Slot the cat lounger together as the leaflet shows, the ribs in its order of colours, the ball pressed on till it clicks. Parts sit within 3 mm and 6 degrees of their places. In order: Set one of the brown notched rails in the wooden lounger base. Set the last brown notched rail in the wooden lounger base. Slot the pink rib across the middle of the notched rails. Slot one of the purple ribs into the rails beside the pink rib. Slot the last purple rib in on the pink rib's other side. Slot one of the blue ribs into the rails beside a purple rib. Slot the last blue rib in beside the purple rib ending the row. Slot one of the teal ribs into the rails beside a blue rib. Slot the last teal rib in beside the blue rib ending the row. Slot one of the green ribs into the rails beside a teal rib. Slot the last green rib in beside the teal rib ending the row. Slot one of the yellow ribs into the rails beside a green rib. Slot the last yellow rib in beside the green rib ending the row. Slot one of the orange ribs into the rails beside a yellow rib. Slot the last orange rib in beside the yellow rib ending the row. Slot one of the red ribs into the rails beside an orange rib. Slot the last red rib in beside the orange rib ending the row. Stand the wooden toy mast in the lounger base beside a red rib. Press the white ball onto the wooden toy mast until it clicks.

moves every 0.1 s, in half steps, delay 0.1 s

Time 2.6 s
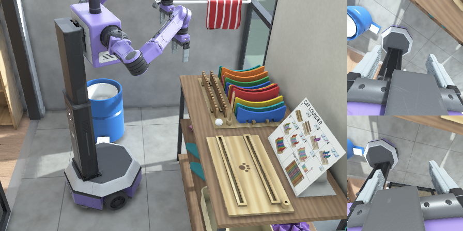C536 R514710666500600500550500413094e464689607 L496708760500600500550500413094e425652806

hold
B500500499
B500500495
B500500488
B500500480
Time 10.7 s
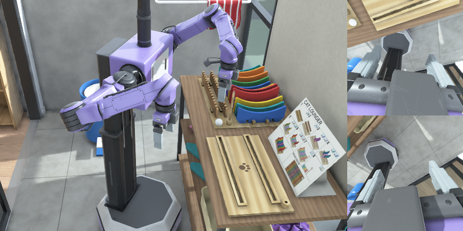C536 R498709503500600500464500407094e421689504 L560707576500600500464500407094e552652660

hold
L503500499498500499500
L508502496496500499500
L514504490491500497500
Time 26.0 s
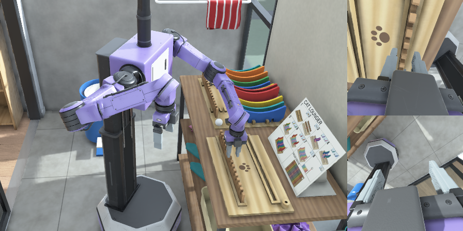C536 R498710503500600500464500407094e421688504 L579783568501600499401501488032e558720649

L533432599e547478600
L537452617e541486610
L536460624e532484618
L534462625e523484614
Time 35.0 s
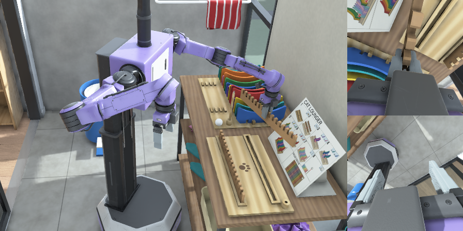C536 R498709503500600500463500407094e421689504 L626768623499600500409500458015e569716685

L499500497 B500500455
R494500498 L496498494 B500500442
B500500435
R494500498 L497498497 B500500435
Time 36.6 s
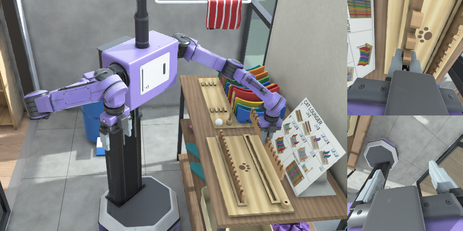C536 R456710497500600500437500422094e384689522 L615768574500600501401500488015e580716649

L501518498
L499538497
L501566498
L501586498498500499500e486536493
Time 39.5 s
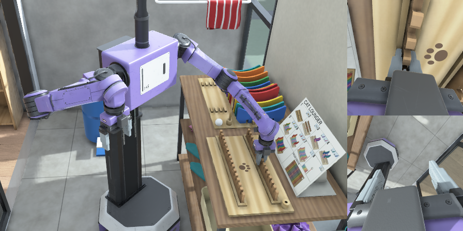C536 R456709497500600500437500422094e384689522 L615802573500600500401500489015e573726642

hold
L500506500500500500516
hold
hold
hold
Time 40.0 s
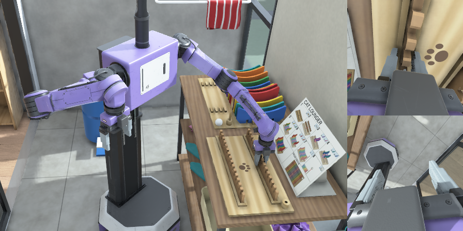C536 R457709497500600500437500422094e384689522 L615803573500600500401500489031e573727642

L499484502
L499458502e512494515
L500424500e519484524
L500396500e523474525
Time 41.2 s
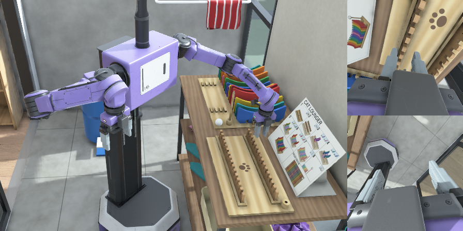C536 R457709497500600500437500422094e384689522 L614774595501600500405501470031e581719673

L489494630501468503500e478470622
L491494631501468503500e471460617
L491494631501468503500e461458614
L491492633502468501500
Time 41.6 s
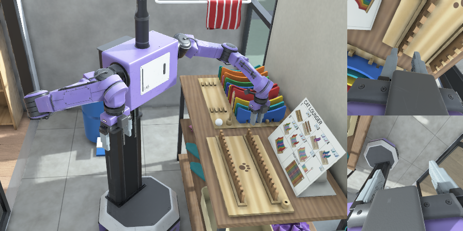C536 R457710497500600500437500422094e384689522 L612773619500600500412500452031e578713695

L491494633500466500500
L491492631500466500500
L491492631499468502500
L492492629501468503500
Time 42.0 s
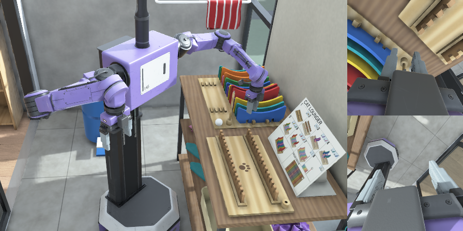C536 R457709497500600500437500422094e384689522 L611771642500600500424500435031e569703714

L491494631501468503500
L492494629502468501500
L492492629500468500500
L492492629500468500500e432436535
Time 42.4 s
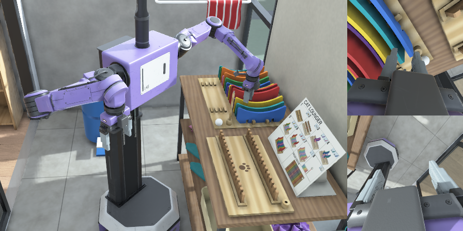C536 R457709497500600500437500422094e384689522 L609770666500600500439500421031e557690727

L492492629500468500500e435440528
L492494629502468501500
L492496629502468501488
L492498629500468500500
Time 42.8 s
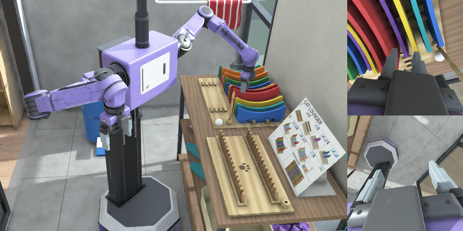C536 R457709497500600500437500422094e384689522 L608769689500600500456500410031e545679732

L492500629500468500500
L492502629500468500500
L492506629500468500500
L492508629500468500500
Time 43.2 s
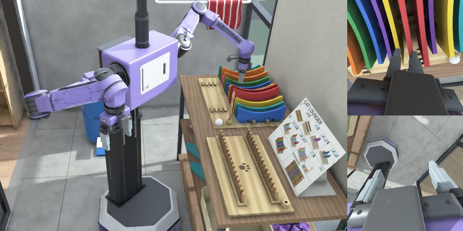C536 R457709497500600500437500422094e384689522 L607769713500600500475500403019e536674735

L492508629502470501500
L492508629502470501500
L492508616502472501500
L493506595500476500500
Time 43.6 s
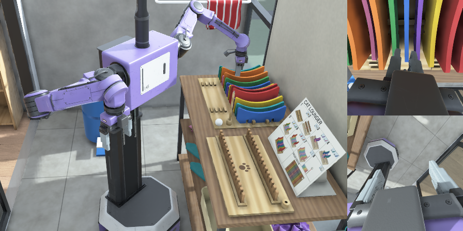C536 R457709497500600500437500422094e384689522 L605770736500600500495500400019e532674736

L497504563500484500500
L497502531
hold
L499500502
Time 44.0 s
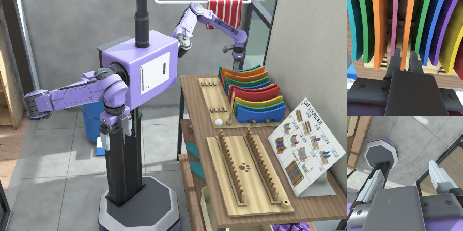C536 R457709498500600500437500422094e384689522 L604771750500600499506499400019e532676737

hold
hold
B500500504
B500500514
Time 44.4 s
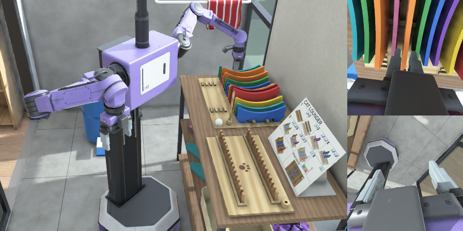C536 R457709497500600500437500422094e384689522 L604771750500600500506500400019e532676737

B500500523
B500500522
L500500500
hold
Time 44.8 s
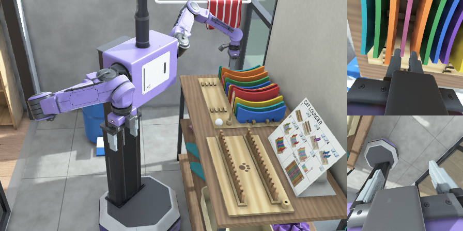C536 R463709497500600500441500419094e390689519 L598771757500600500511500401019e527676740

hold
hold
hold
hold
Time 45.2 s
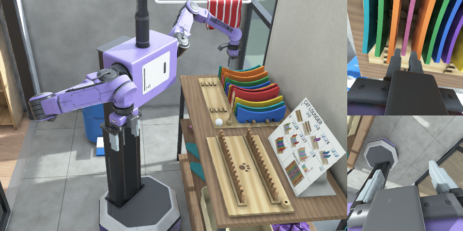C536 R464710497500600500441500419094e390689518 L598771757500600500512500401019e526676740

L508508501
L515518501
L525530501
L535542502
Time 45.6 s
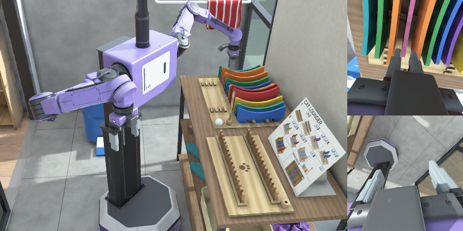C536 R464709498500600500441500419094e390689518 L599772758500600500512500401019e528677740

L551558506
L563572508
L569580508
L569580508
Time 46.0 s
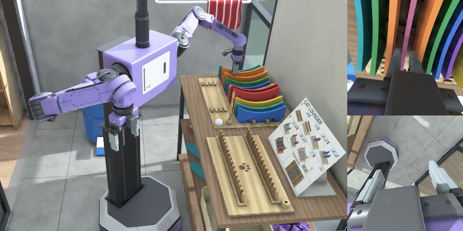C536 R464709497500600500441500419094e390689518 L607782758499600499511499401019e538685739

L561574507
L551564506
L539552503
L528540504
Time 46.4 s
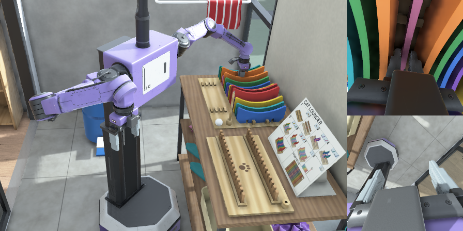C536 R464709497500600500441500419094e390689518 L618796760499600499512499401019e553697731

L516524502
L508510503
L502502501503500499500
hold
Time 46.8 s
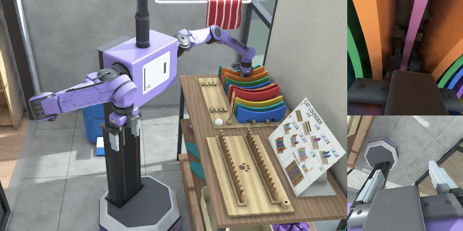C536 R464709497500600500441500419094e390689518 L622801760499600499511499401019e559703726

hold
L499500502500500500487
hold
hold
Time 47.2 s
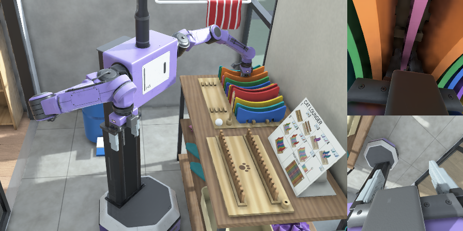C536 R464709497500600500441500419094e390689518 L622801760500600500511500401016e559703726

hold
L500496500
L500472500
L500442500
L498408499
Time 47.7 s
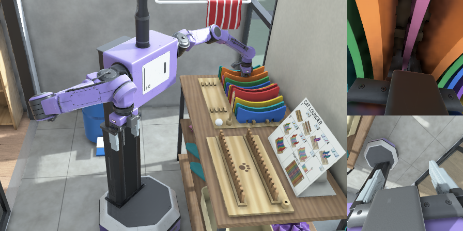C536 R464709497500600500441500419094e390689518 L622800760500600500511500401015e558702727

L498386499
L498372499
L499370496e453456525
L498380476e456460522
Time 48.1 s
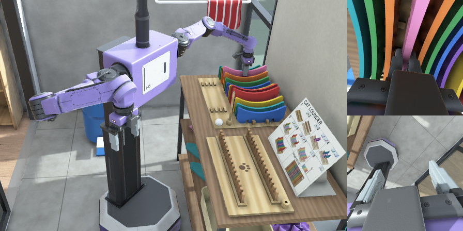C536 R464709498500600500441500419094e390689518 L622781760500600500511500401015e549694734

L494394451
L489420418
L485444393
L483464377
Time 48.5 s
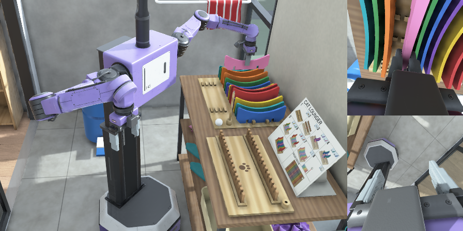C536 R464709498500600500441500419094e390689518 L621762753500600501512501401015e541687738

L483472371
L483474371497500501500
L483472371
L483472371
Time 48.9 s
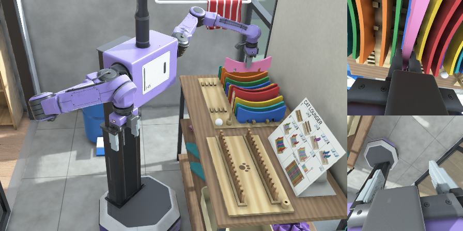C536 R464709497500600500441500419094e390689518 L618755731501600501512501401015e536683739

L481472370
L481474370
L483472371
L482472372
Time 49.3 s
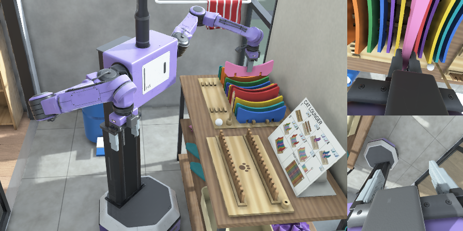C536 R464709497500600500441500419094e390689518 L615750708501600501512501401015e538682738

L482472372
L481474374
L483474375
L484482373
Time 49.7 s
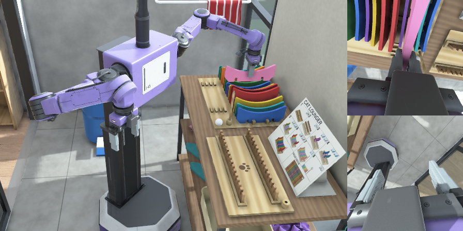C536 R464709497500600500441500419094e390689518 L612744685500600500512500401015e545685735

L484490373
L482506372
L484518373
L483532375
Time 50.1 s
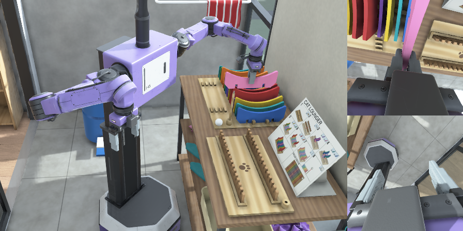C536 R464709497500600500441500419094e390689518 L609742662500600500512500401015e557693728

L484540378
L483546381
L483548381
L482552383e544550412
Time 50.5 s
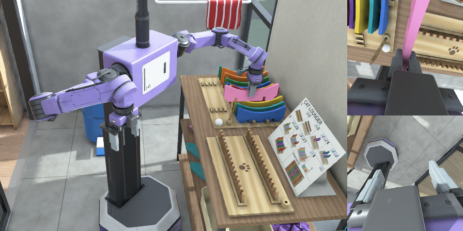C536 R464709497500600500441500419094e390689518 L606749639500600500512500401015e570703714

L483552381e538552405
L484554384e530550405
L484554384e523546400
L484556384e516542397
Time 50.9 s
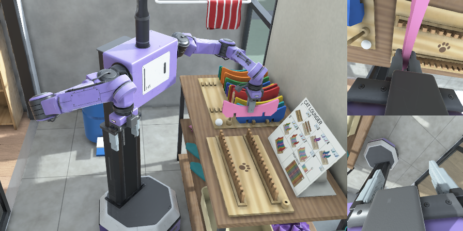C536 R464709497500600500441500419094e390689518 L603758618500600501512501401015e577712697

L484556384e508540395
L484554384e502534393
L484554384e494532392
L486554385e487530389
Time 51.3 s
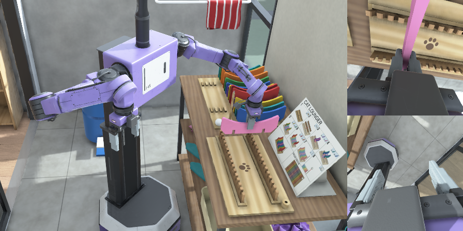C536 R464709497500600500441500419094e390688518 L600768596500600501512501401015e579719677

L487552389e480526391
L487546406e476520406
L490536426
L496520458
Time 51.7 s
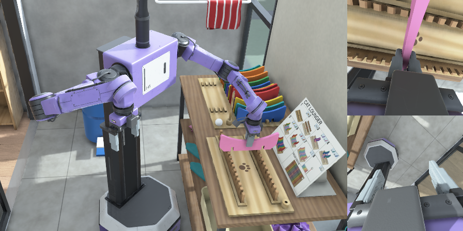C536 R464710497500600500441500419094e390689518 L597778576500600501512501401015e576723657

hold
hold
hold
L501502503
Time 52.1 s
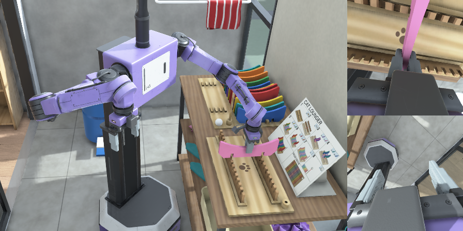C536 R464709497500600500441500419094e390689518 L596780570500600500512500401015e574724652

hold
L501510503
L503520503
L502530505
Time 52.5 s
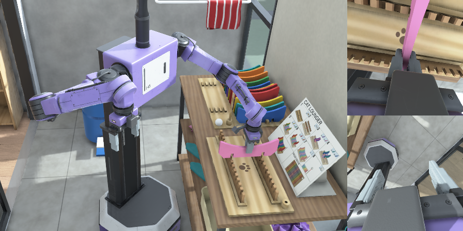C536 R464710497500600500441500419094e390689518 L596781571500600500512500401015e574724652

L501534503
L501534504
L499532504e493516502
L501526503e492516499
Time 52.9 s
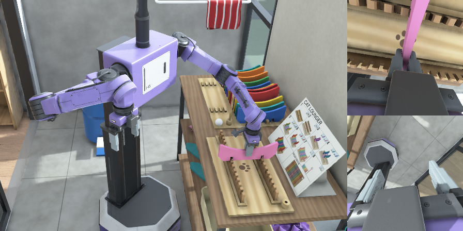C536 R464709497500600500441500419094e390689518 L597786571500600500512500401015e574726652

L501520498
L502512494
L500510494
L501508498
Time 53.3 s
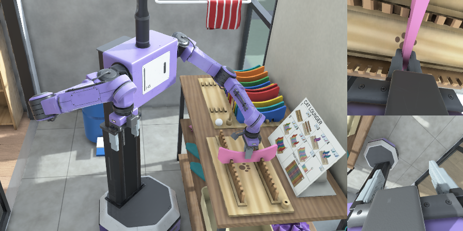C536 R464709497500600500441500419094e390689518 L597790571500600500512500401015e572728651

L499506502
L500504506
L500504506
L501508504
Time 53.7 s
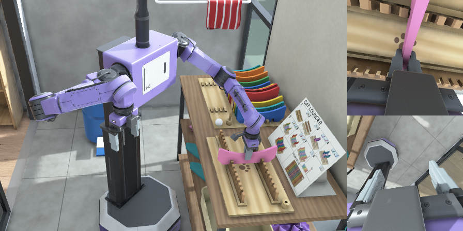C536 R464709497500600500441500419094e390689518 L597791571500600500511500401015e572728651

L499512502
L501518498
L503522499
L502526501
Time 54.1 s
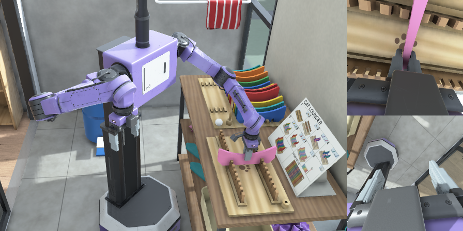C536 R464709497500600500441500419094e390689518 L596793571500600500512500401014e572728651

L502526501
hold
L501512503
hold
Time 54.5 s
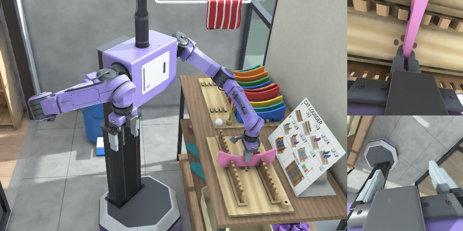C536 R463709498501600500441500419094e390689518 L597795571500600500512500401011e571729650

hold
hold
hold
L501512503500500500510
L501512503500500500509
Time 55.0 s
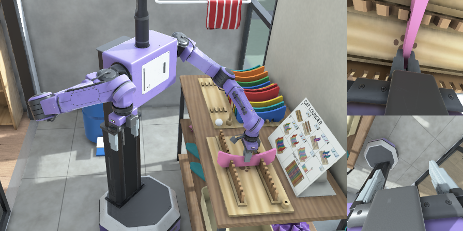C536 R463709498500600500441500419094e390689518 L597795571500600500512500401011e571729650

hold
L501500498500500500500
L498482499
L498456499e507490505
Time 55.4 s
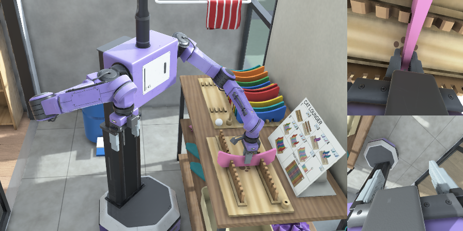C536 R464710497500600500441500419094e390689518 L597797571500600500512500401020e571729650

L500424500e513480511
L501398503e521468514
L502394524e528462534
L502410558e530470564
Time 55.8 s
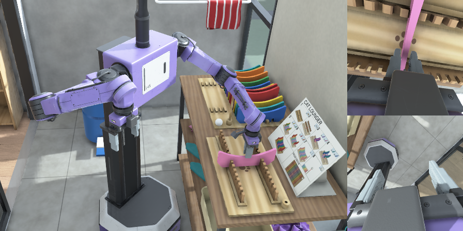C536 R464709497500600500441500419094e390689518 L597785571500600500512500401020e573726652

L504440595e527480597
L504466618e518488617
L505486629e509488624
L506492632e498488623
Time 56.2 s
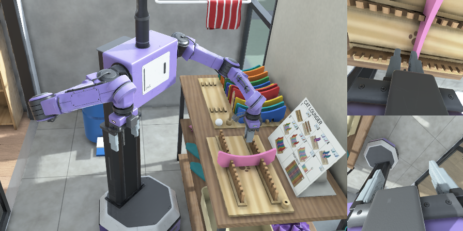C536 R464710497500600500441500419094e390689518 L597772585501600499512499401020e578722667

L504494631e490482624
L504494631e482476621
L504494631e474468620
L504496631e467460616
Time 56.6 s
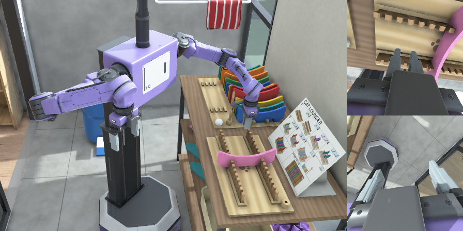C536 R464709497500600500441500419094e390689518 L598771608501600499512499401020e577719690

L506494632e459452613
L506494632
L504494631
L504494631
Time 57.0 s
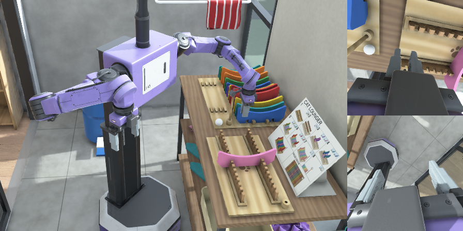C536 R464709498500600500441500419094e390689518 L599770632501600499512499401020e570710711

L504494631
L505492629
L505492629
L505492629e431420545
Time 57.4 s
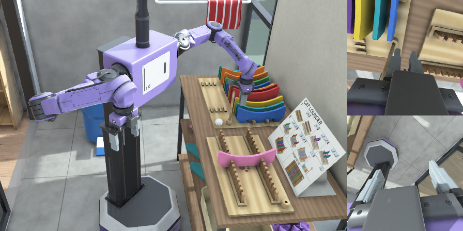C536 R464709497500600500441500419094e390689518 L600769656500600500511499401020e559696727

L505494629e429424538
L505494629e432432529
L505496629e437444522
L505498629
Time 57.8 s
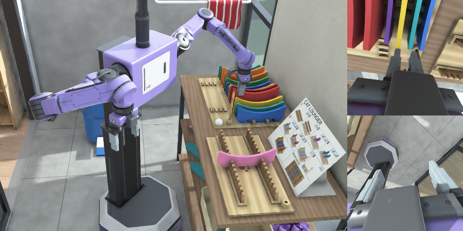C536 R464709497500600500441500419094e390689518 L601767679500600500512500401020e545682735

L507504628
L505510627
L505520627
L504528625
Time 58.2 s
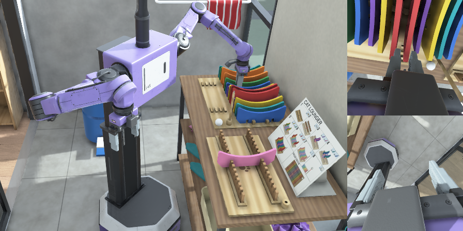C536 R464709497500600500441500419094e390688518 L602768702500600499512499401020e536675738

L505536606
L502544573
L501542539
L501526515
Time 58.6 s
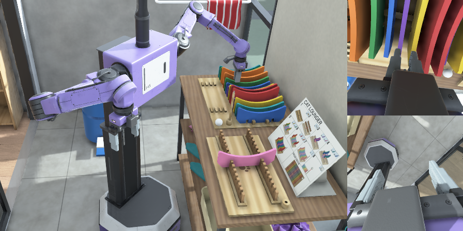C536 R464709498500600500441500419094e390688518 L603774722500600499512499401020e533676739

hold
hold
hold
hold
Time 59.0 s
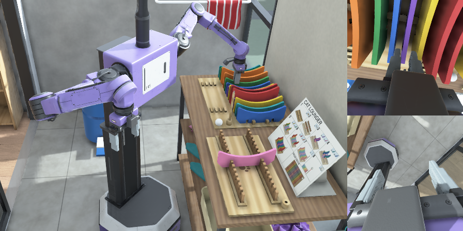C536 R464709497500600500441500419094e390688518 L603777724500600500512500401020e534677739

L509508499500498500500
L520516499
L533532501
L547544504
